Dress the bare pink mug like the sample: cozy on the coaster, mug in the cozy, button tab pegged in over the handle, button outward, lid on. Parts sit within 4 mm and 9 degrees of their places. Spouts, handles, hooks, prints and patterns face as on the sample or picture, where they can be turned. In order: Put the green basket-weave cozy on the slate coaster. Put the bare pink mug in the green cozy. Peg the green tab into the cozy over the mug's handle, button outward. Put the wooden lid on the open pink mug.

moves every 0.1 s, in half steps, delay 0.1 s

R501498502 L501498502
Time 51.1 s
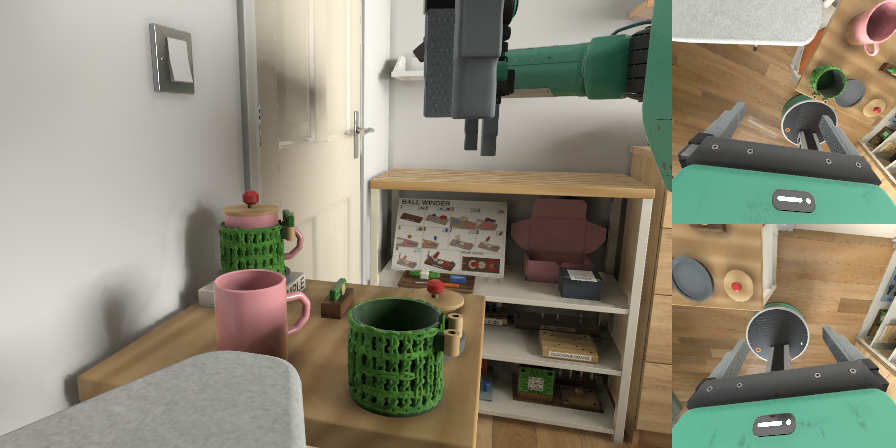C512 R555517452500600500505500600110e563482542 L518501331499600500504500600110e585460269

R503498510e509490511 L502502506
R504496523e521476522 L502510514
R505494543e539478543 L502526527500502500500
R507494565e554492552 L498542541500504500500
R507498565e554500549 L495556554500504500500
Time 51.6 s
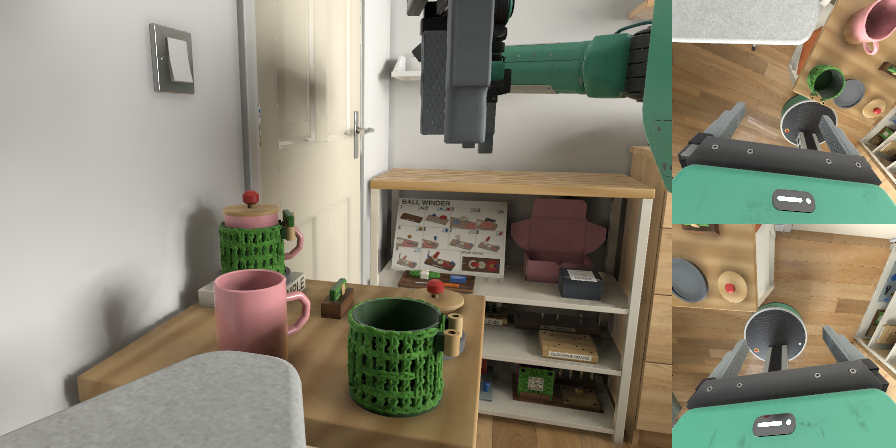C512 R555516458500600500505500600110e568478548 L517506334500600501505499600110e584460270

R504504549e540506532 L496568564500506500500
R502504524502500499500 L495574566500508500500
R501500507 L494574565500508500500
L494574562501506502500e450516537
R503500500 L494574562501506502500e451516538
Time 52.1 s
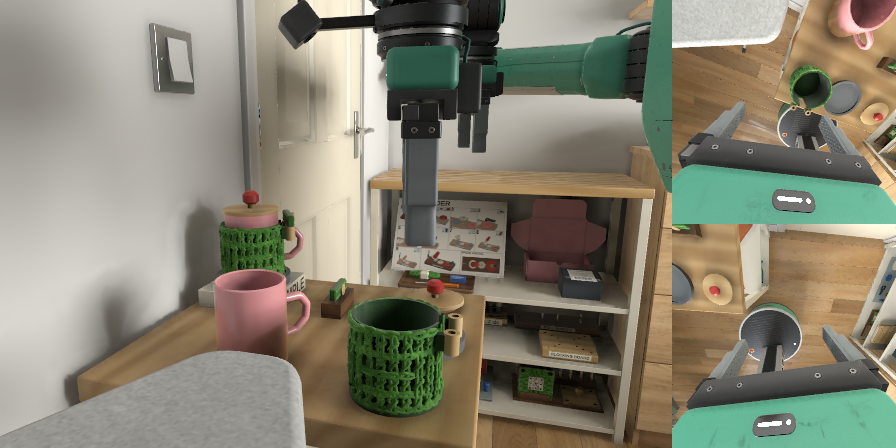C512 R555516467500600500505500600110e576479556 L515525351500600500511500599110e572464277

L496570558500506500500e452520540
L498564551500506500500e457524539
L498550535e469520528
L501534520
L501516507
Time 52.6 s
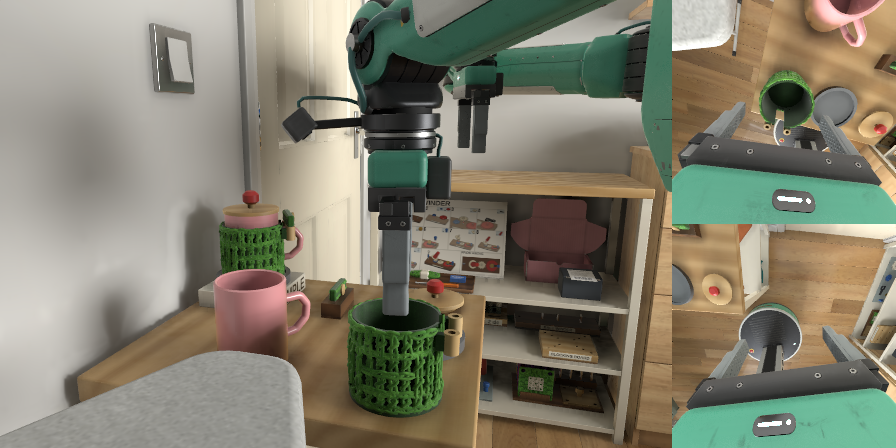C512 R555517467500600500505500600110e576478556 L513542364500600500515500599110e561468287

L503504503
L503498500
hold
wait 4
R503496500 L503496500
hold
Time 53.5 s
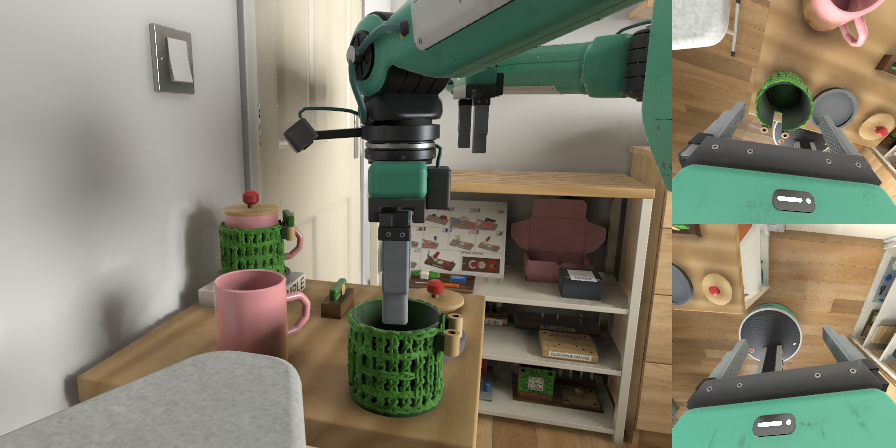C512 R555517467500600500505500600110e576478556 L513544365500600500515500599110e560470287

hold
L503500500
L503508500500502500500
L500518500
L500528500
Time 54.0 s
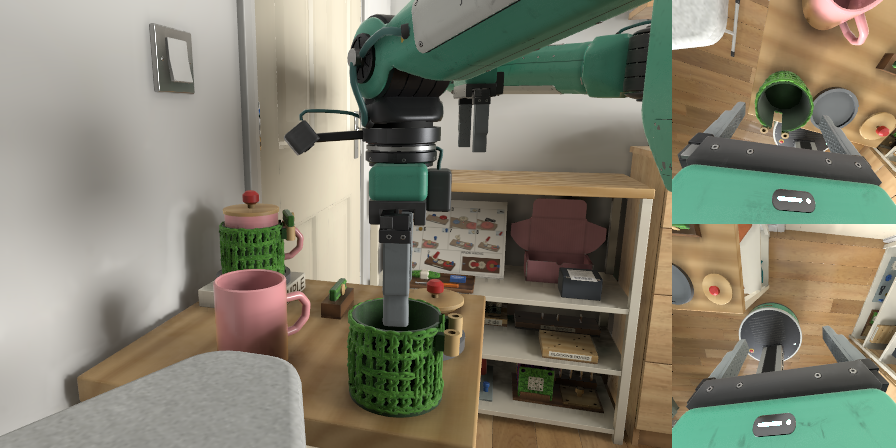C512 R556516467500600500505500600110e576478556 L513545365500600500516500599110e560470287

L503534500
L503530500
L503522500
L502512499
hold
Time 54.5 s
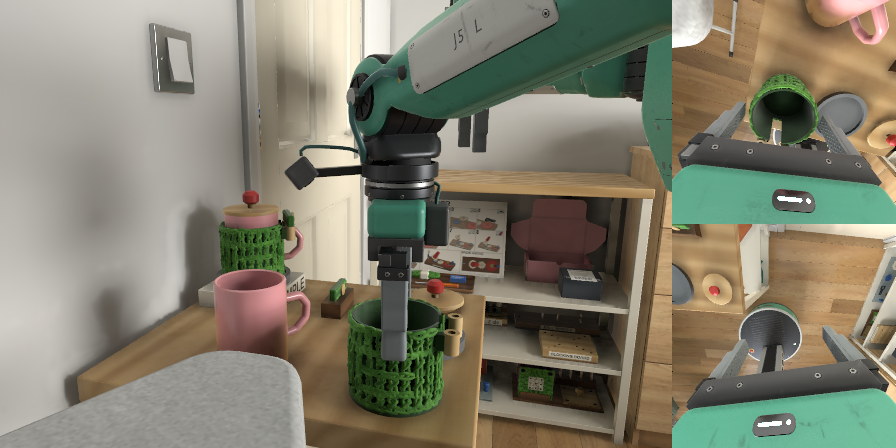C512 R555516467500600500505500600110e576478556 L513553365500600500516500599110e559474288

hold
L503496500500500500471
hold
hold
hold
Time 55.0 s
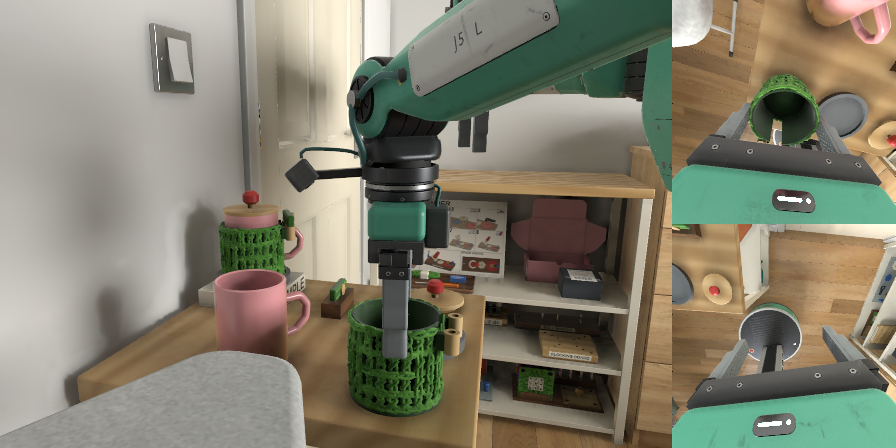C512 R555516467500600500505500600110e576478556 L513553365500600500516500599092e559474288

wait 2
L501488502
L503476503500498500500
L508462516500488500500e495476509
L514456535500476500500
R503498500 L519460554500470500500
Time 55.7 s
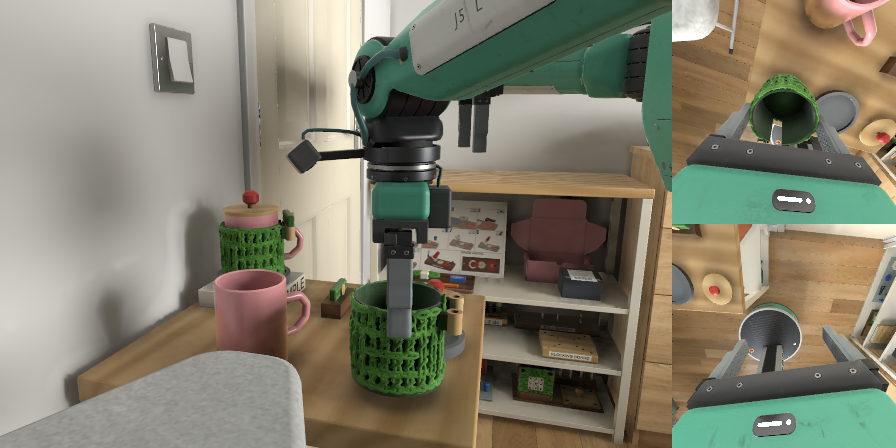C512 R556516467500600500505500600110e576478556 L514547367500600500510500600092e559471289

L525474565500468500500
L529488572500466500500
L530500574500468500500
L526510569500470500500e465498552
L524514560500472500500
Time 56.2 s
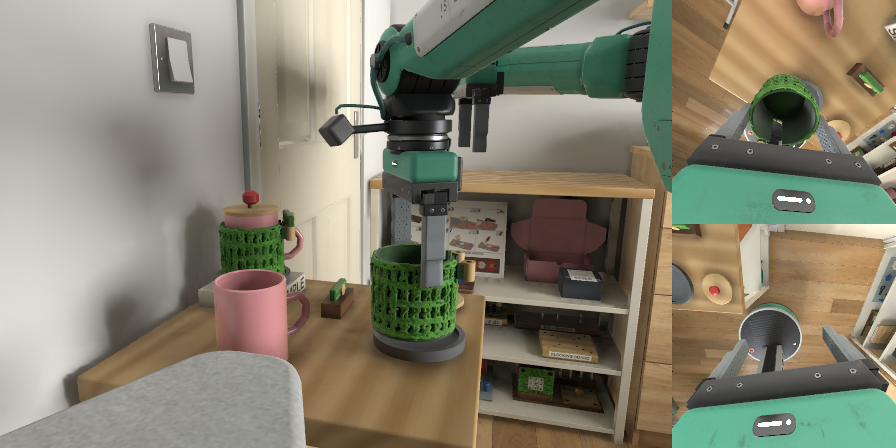C512 R556516467500600500505500600110e576478556 L521543386500600500480500598092e551468299

L518516540500480500500
L509516521501490502500
L504508507
hold
L502498499500500500500
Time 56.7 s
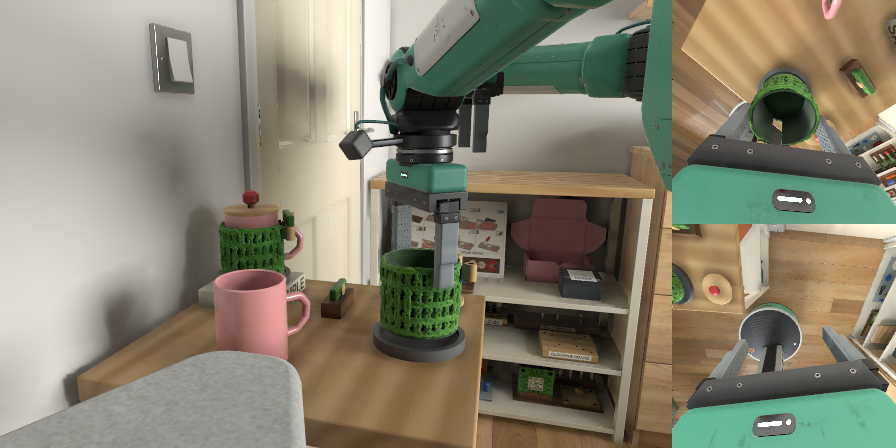C512 R556516467500600500505500600110e576478556 L523547394500600500468500595092e546469307

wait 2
L503504500
L503508500
L502510499
L502510499
L502512499
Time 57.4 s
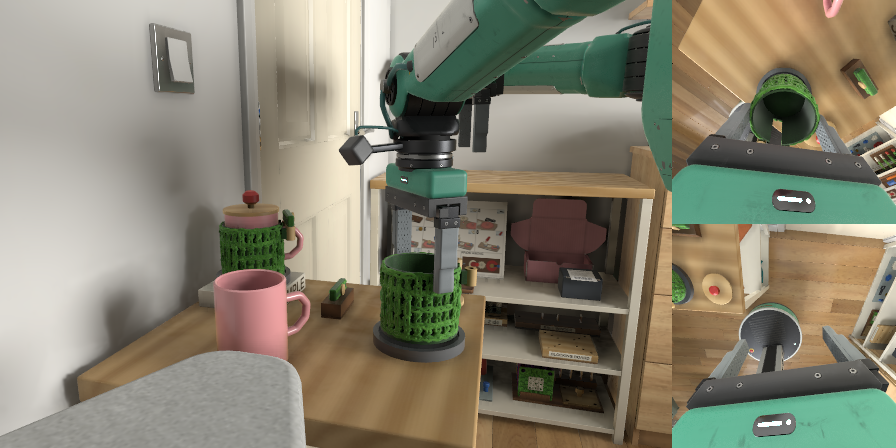C512 R556516467500600500505500600110e576478556 L523549394500600500468500595092e546470307

L502510499
hold
L503500500
hold
hold
L503500500500500500516
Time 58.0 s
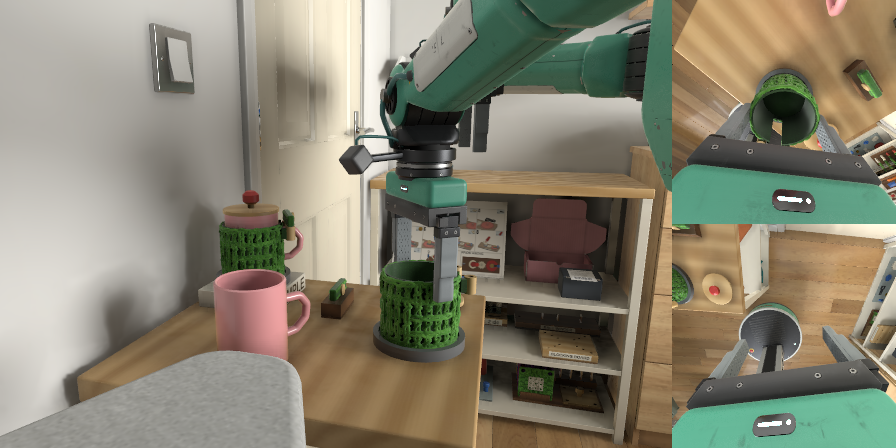C512 R556516467500600500505500600110e576478556 L523551394500600500468500595092e546471308

L503498500
hold
L502496499
L502488499
L502478499
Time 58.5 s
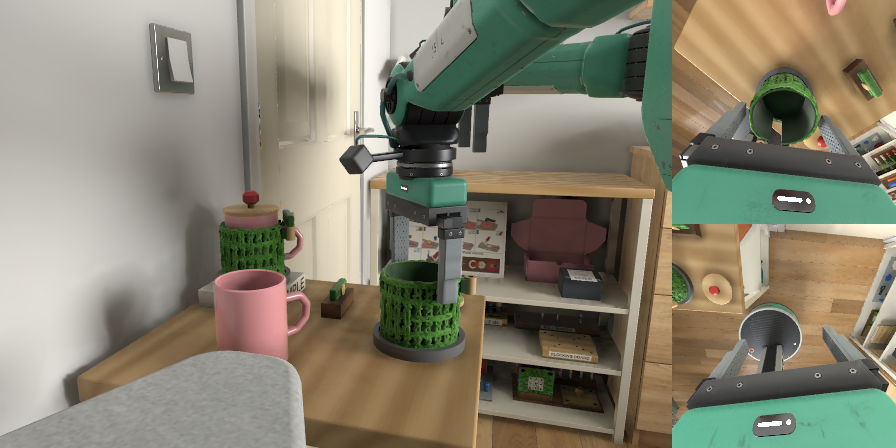C512 R556516467500600500505500600110e576478556 L523551394500600500468500595108e546471308

L499466498
L495460497e505478496
L475464492e503482500
L453474487e502492499
L429482481500502500500e498498504
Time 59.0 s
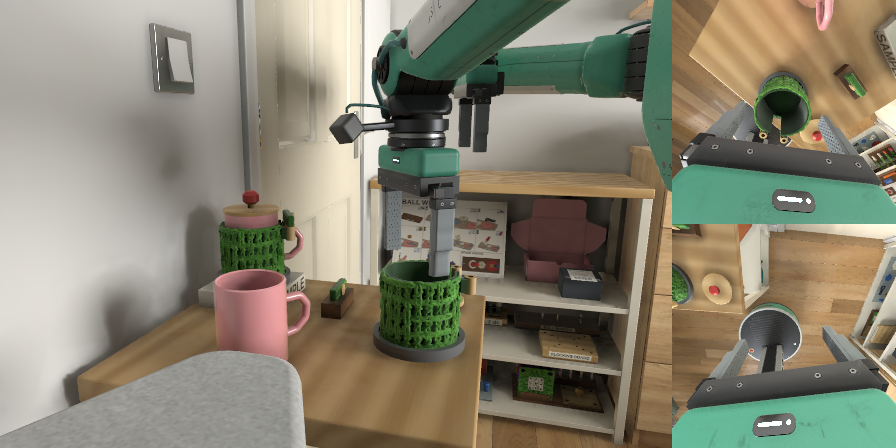C512 R556516467500600500505500600110e576478556 L519542393500600500468500595108e547467307

L413484476500504500492e495502509
L404488476e492506515
L405492477500502500500e488510520
L406494474e483512530
L406496474498502501500e483514533
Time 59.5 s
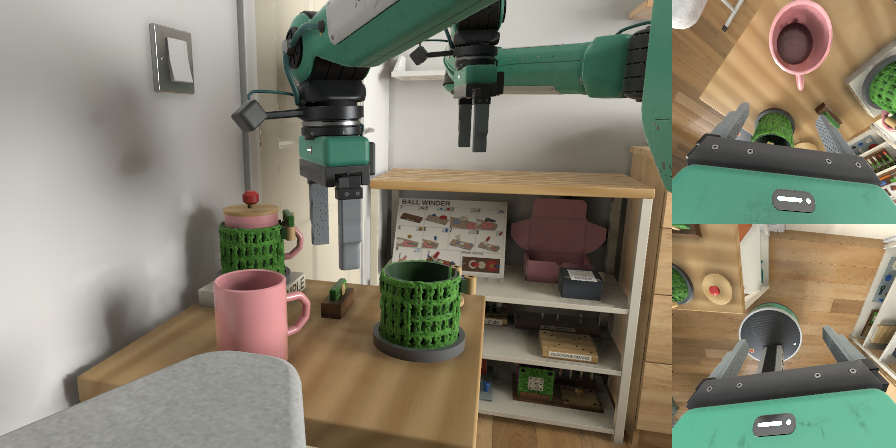C512 R556516467500600500505500600110e576478556 L495539387501600500470500595100e545468310

L415502480500504503500e481514537
L428508482
L452510486
L474510491
L490506498
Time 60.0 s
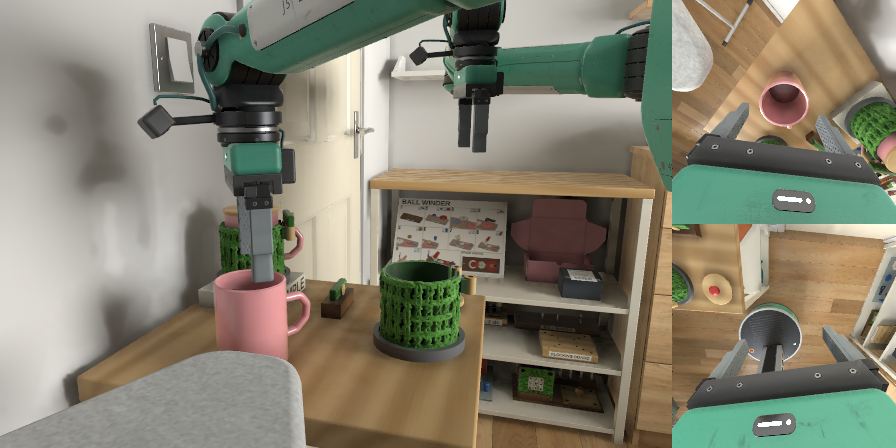C512 R555516467500600500505500600110e576478556 L476541381500600500472500596100e542471317

hold
hold
hold
hold
L503504497
L502510496
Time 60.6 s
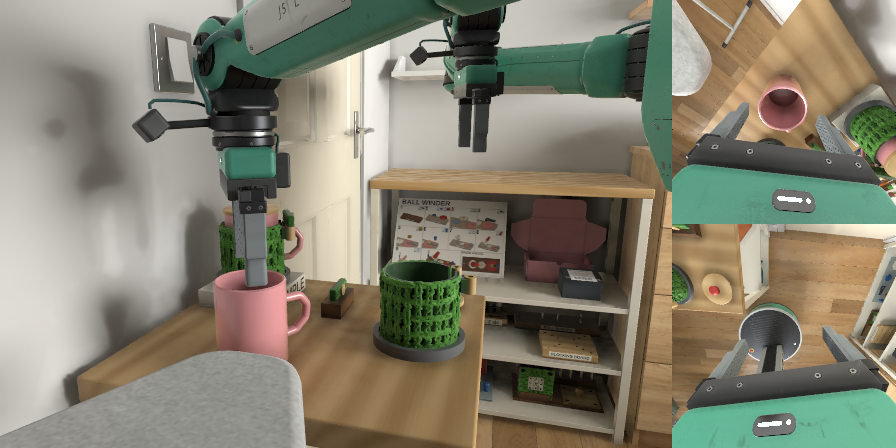C512 R556516467500600500505500600110e576478556 L475541381500600500472500596100e541472318

L502518496
L502520499
L503518500
L503514500
L502506499
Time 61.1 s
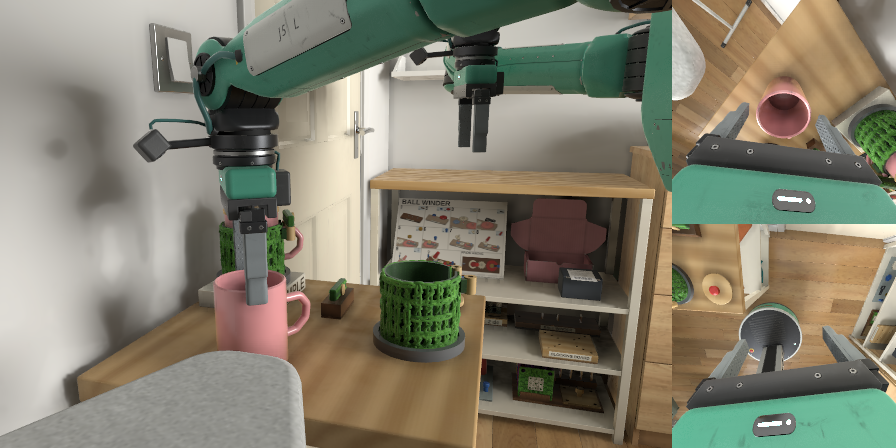C512 R556516467500600500505500600110e576478556 L475546381500600500472500596100e541474318

L502500499
hold
L502498499500500500467
hold
hold
hold
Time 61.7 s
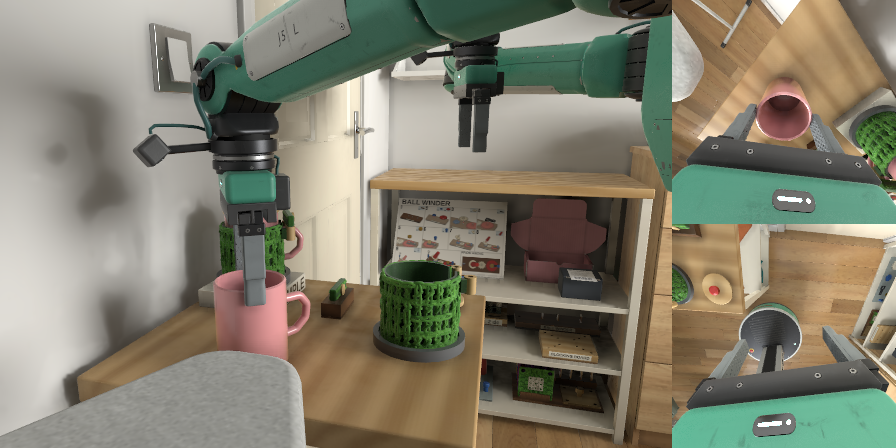C512 R556516467500600500505500600110e576478556 L475547381500600500472500596078e541475318

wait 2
L503484500
L506468501500502500500
L518440503500510500500e505468496
L538420508500516500500
L561416514500520500500
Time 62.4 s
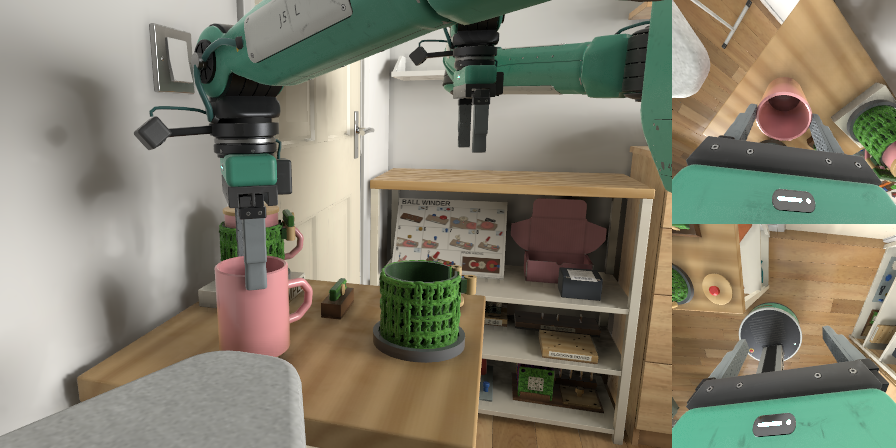C512 R555516467500600500505500600110e576478556 L476541381500600500475500597078e542471317

L579424520500522500500
L592438522500524500500e518466475
L599448525502524499500e518468477
L604460525502524499500e516476479
L607470525502524499500e513482484
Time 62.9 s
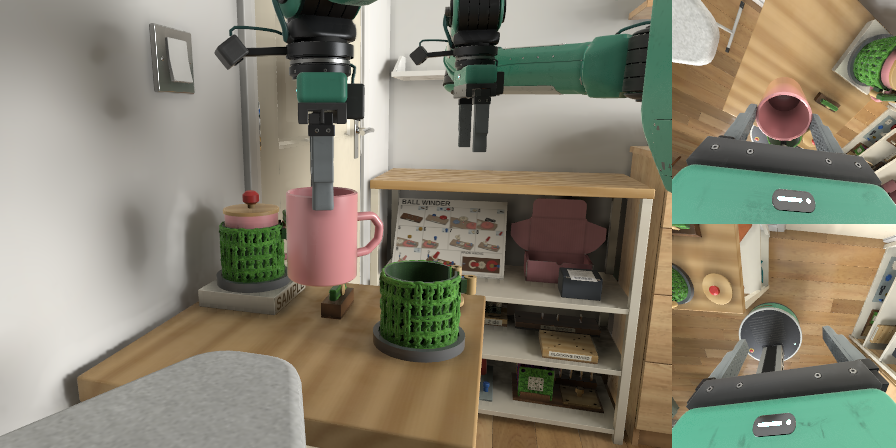C512 R556516467500600500505500600110e576478556 L497523387499600500495500600078e547461309

L603484526499524498500e508488491
L592496522499520498500e505492496
L564510514502512499500
L536516509502506499500
L515512503
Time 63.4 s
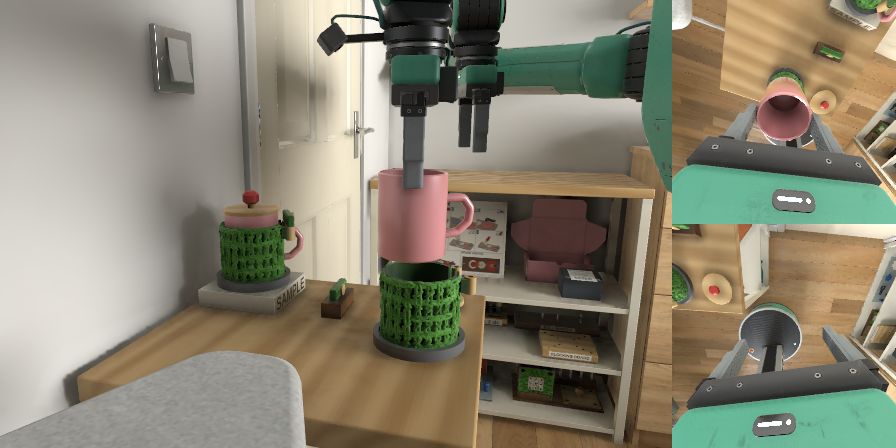C512 R556516467500600500505500600110e576478556 L521520393499600500514500599078e550457305

hold
hold
hold
hold
L503504500
L503510500
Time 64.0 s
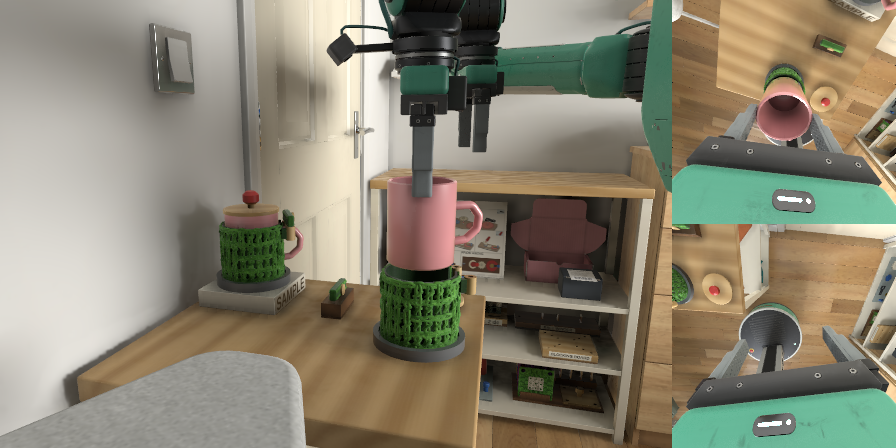C512 R556516467500600500505500600110e576478556 L523522393500600500515500599078e549458305

L504512499
L503510500
L503514500
L503520500
L503534497
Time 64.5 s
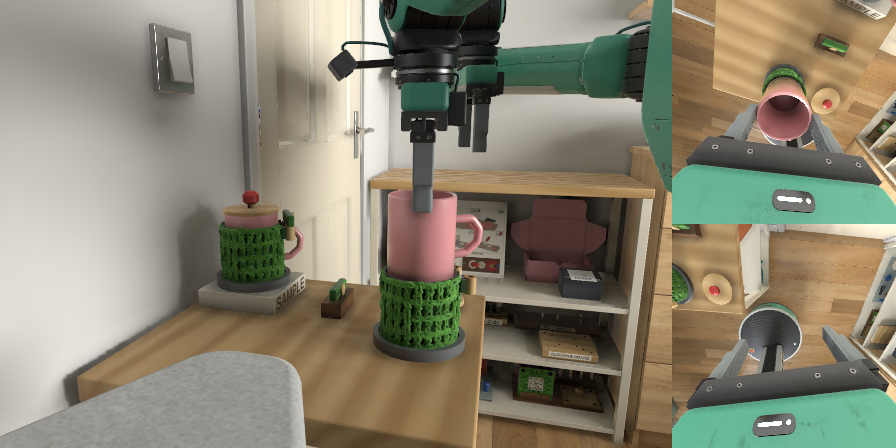C512 R556516467500600500505500600110e576478556 L523527394500600500515500599078e549460306

L503544497
L502550499
L503550500e492522506
L503544500e494518505
L504534499e496518501
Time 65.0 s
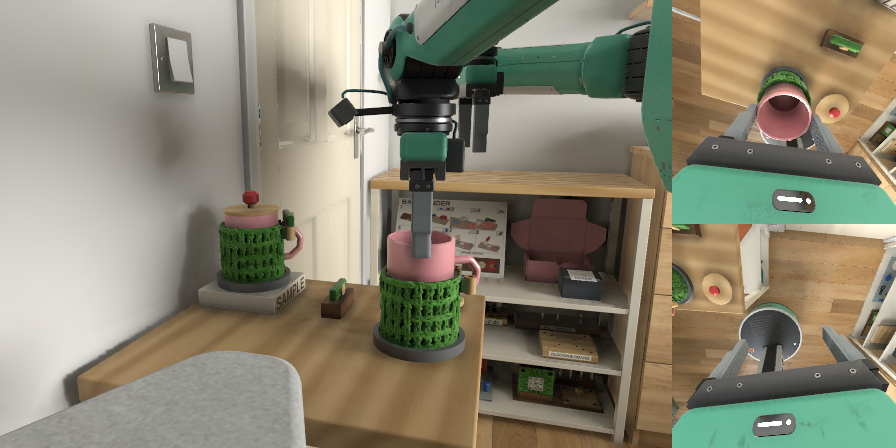C512 R555516467500600500505500600110e576478556 L523540394500600500515500599078e547466306

L502522499e495516504
L502512499e497508503
hold
hold
L502500499
hold
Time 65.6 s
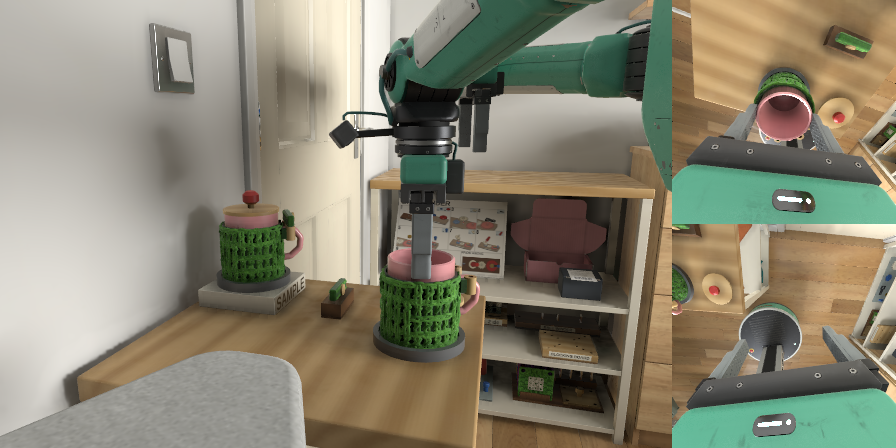C512 R556516467500600500505500600110e576478556 L523545394500600500515500599078e546469307

L502502499500500500514
L502500499
L502496499
hold
L503496500
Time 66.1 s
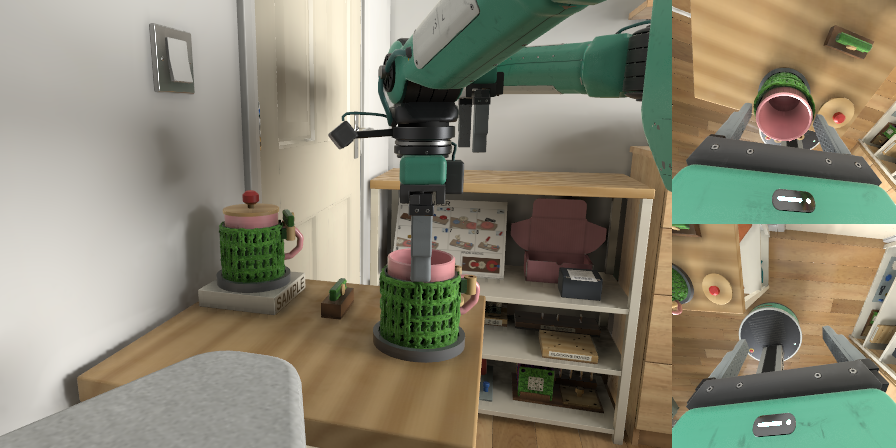C512 R556516467500600500505500600110e576478556 L523545393500600500515500599092e546469307

L503490500
L503478500
L497462505500502500500
L487450513
L470462533500504500500
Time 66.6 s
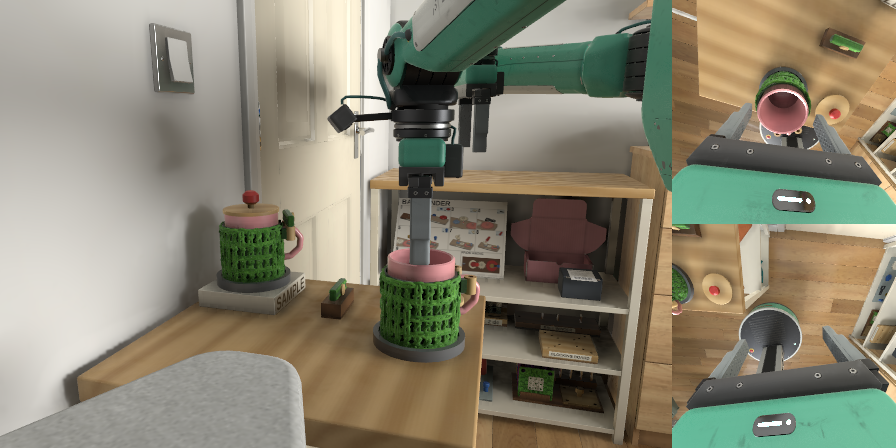C512 R556516467500600500505500600110e576478556 L522539394500600500515500599092e547467307

L455488553500508500482
L446516563500508500500e466512575
L442534564500508500500e467520579
L445546562501508502500
L449554558501508502500
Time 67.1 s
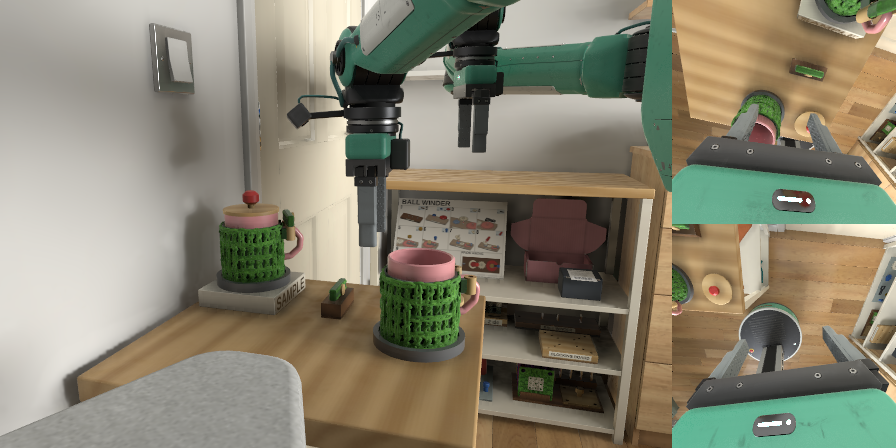C512 R555516467500600500505500600110e576478556 L508541409501600499522500598074e540468322

L457558549501508502500
L467556538501508502500
L480544522
L492528509
L500512500
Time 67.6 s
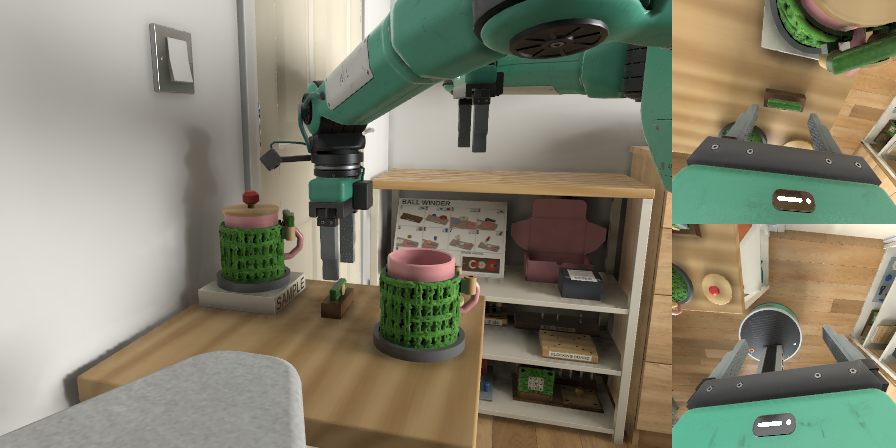C512 R555516467500600500505500600110e576478556 L499554420501600500527500596074e535478337

L503504497
hold
hold
L502498499
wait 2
L502506499
L500512500500498500500e499504506
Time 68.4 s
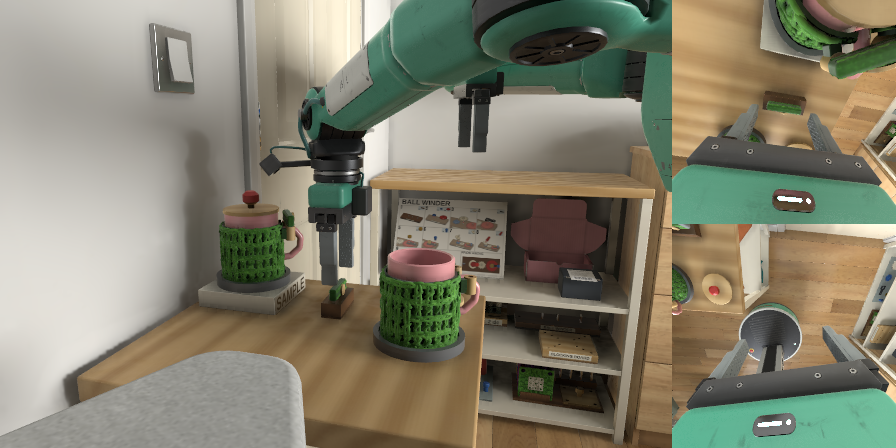C512 R556516467500600500505500600110e576478556 L499555420500600500527500596074e535479337

L500520500e499506508
L500522500
L502520499
L500512497
L503508497
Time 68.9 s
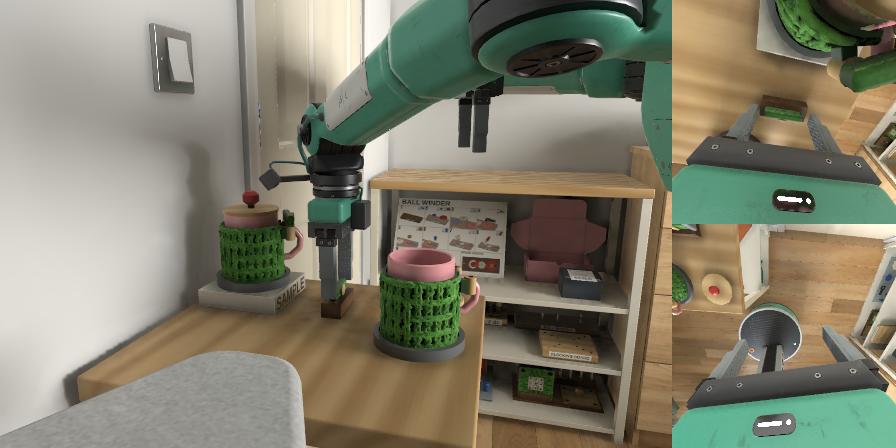C512 R556516467500600500505500600110e576478556 L498561420500600500527500596074e535481339

hold
hold
L502498499501500502470
hold
hold
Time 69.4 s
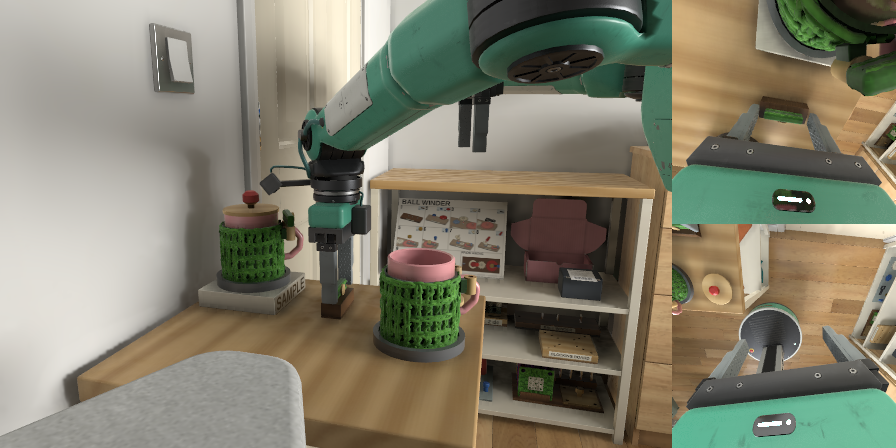C512 R556516467500600500505500600110e576478556 L498562420500600500527500596062e535482339

hold
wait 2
L502488499
L502474499
L502460496500498500500
L505448496500496500500
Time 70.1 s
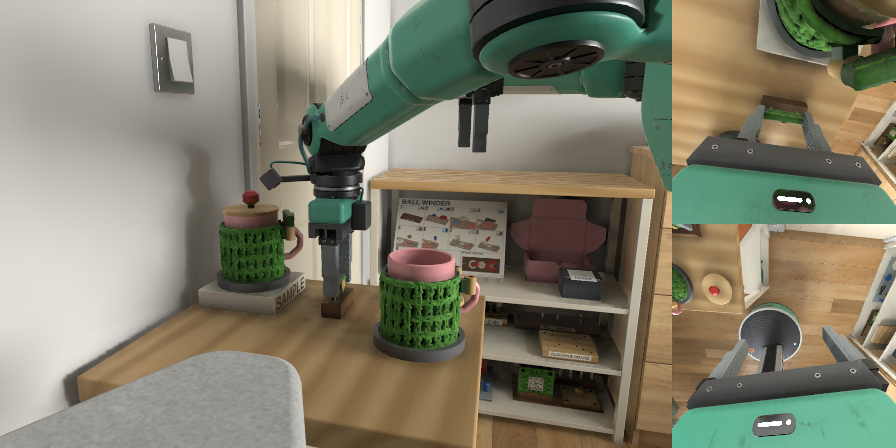C512 R556516467500600500505500600110e576478556 L498560420500600500527500596055e535481338

L514428491500488500500
L527416483499480498500e508452475
L544418468499476498500e514446460
R503498497 L560428460500476500500e517454449
L574444451500476500500e523462437
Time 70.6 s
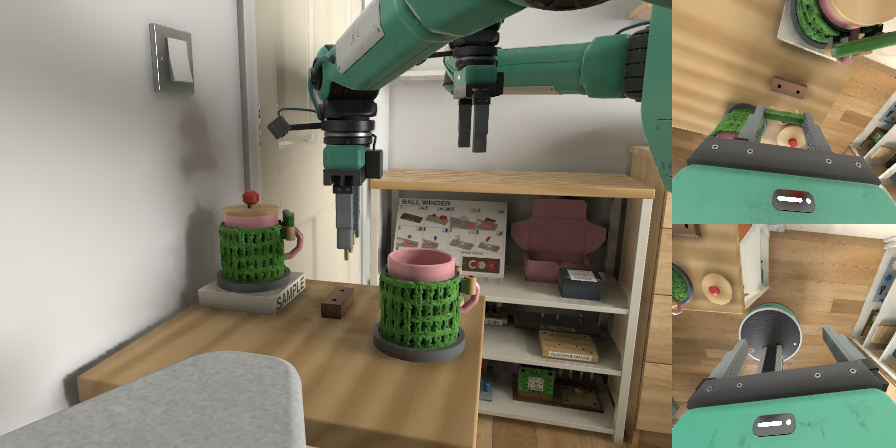C512 R556516467500600500505500600110e576478556 L504541417500600500514500599055e537470332

L581458448500476500500e526468434
L586474444499474498500e527478436
L588486443500474497500e528486437
L581500448500478497500
L569508455500482500500
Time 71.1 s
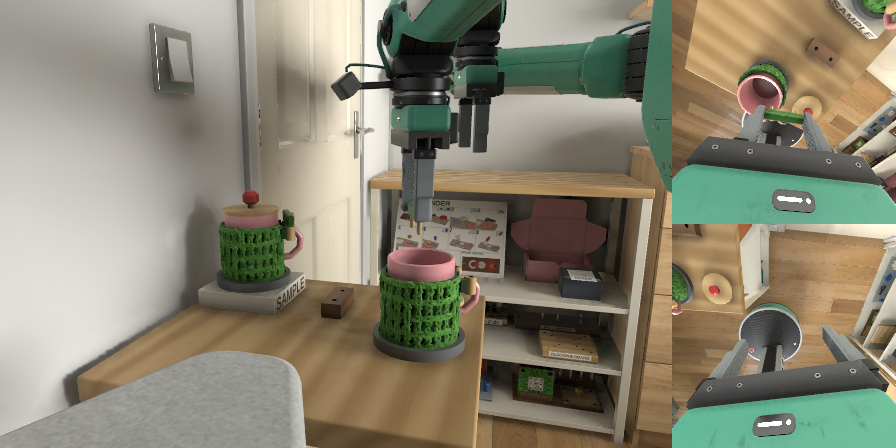C512 R556516467500600500505500600110e576478556 L525531403499600500490500600055e545461314

L550514469500488500500
L529514481499494498500
L512508493
L504502499
hold
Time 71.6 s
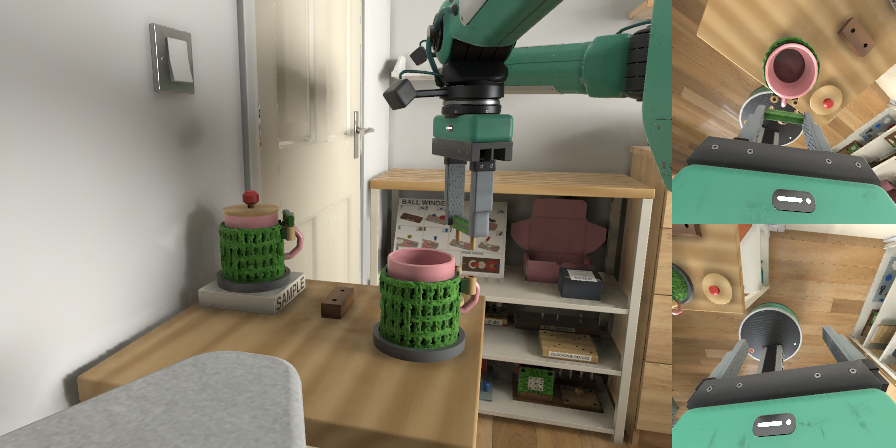C512 R556516467500600500505500600110e576478556 L536534396500600500480500598055e548462306

hold
hold
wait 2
L502506499
L502516499
L502526499
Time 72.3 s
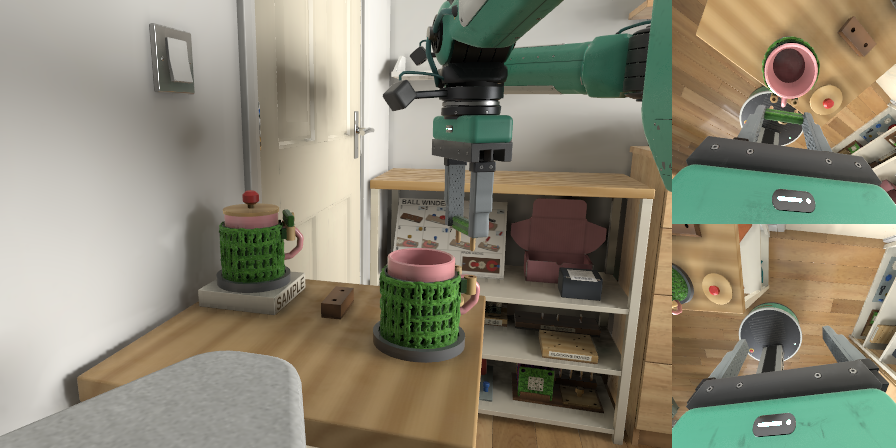C512 R556516467500600500505500600110e576478556 L536535396500600500481500598055e548462306

L500530500501498502500
L501526502
L503518500
L503516497
L502516499
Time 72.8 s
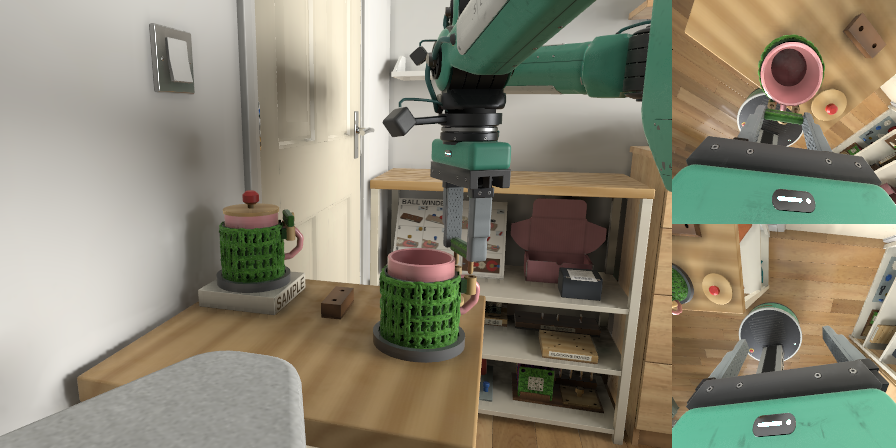C512 R556516467500600500505500600110e576478556 L536542396499600500480500598055e547466307

L502516499e496504508
L502518499
L502518499
L503518497
hold
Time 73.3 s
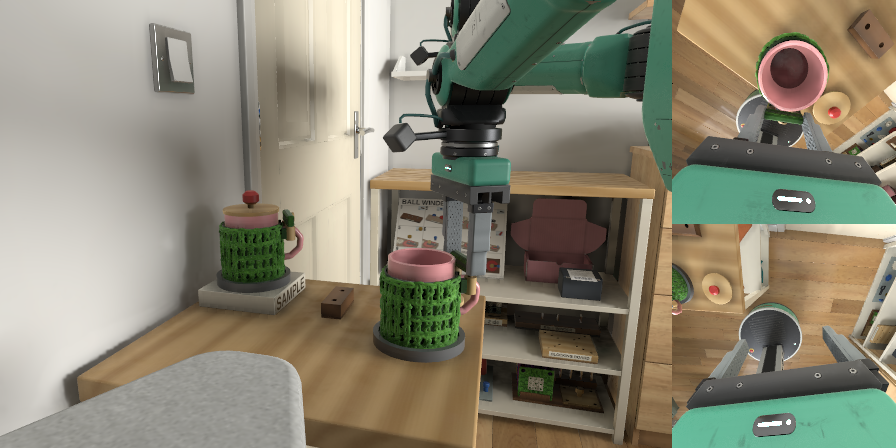C512 R556516467500600500505500600110e576478556 L536546396499600500480499598055e546468307

hold
L502504499499500498515
L502500499
hold
L504494499
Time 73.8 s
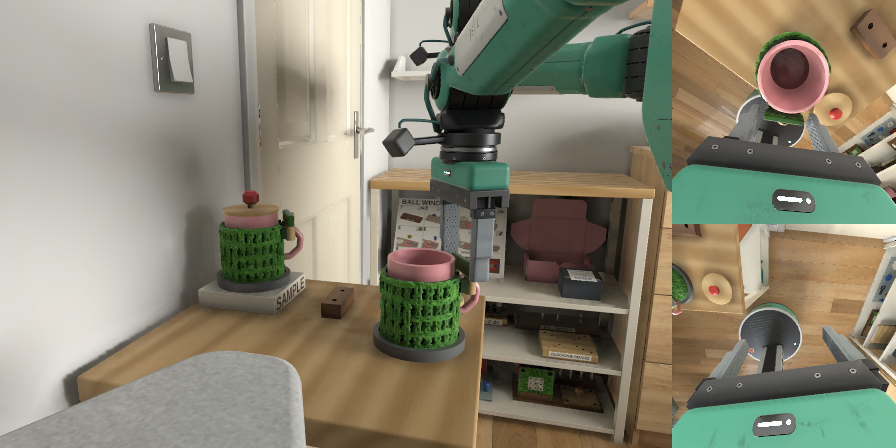C512 R556516467500600500505500600110e576478556 L536547396500600500480500598070e546468308

L504490499
L502484499
L500472503
L499460508500502500500
L497458531500506500500
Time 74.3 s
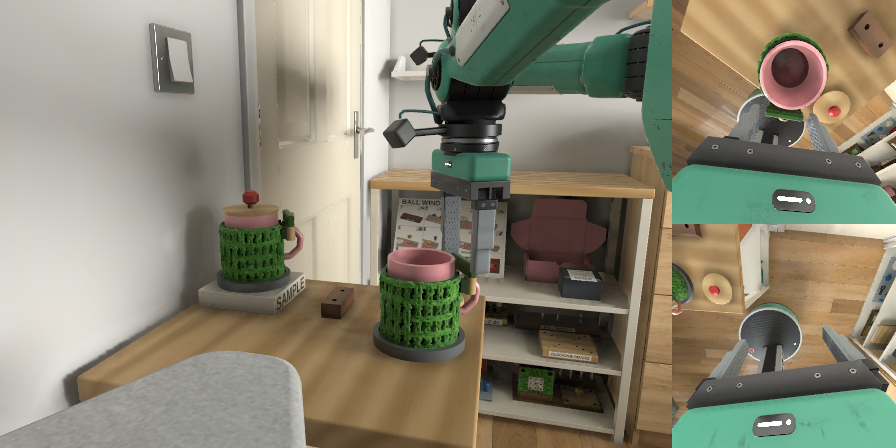C512 R556516467500600500505500600110e576478556 L536543396500600500480500598070e547467307

L496466555500510500500
L494482580500514500500e469488575
L492502590500518500476e467498588
L492532585500520500500
L497560568502518499500
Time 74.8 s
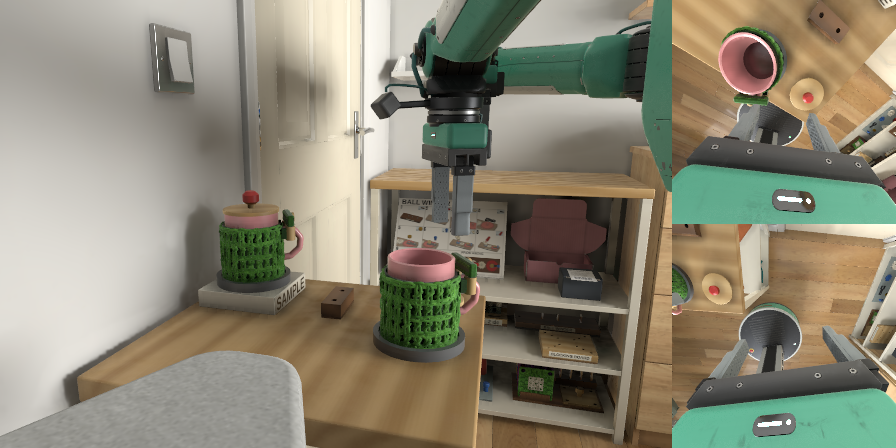C512 R556516467500600500505500600110e576478556 L534537413500600500490500600062e541463323

L499574543503516500500
L500572518501514502500
L502552506501510502500
L503532500e498514510
L502514499e499502506
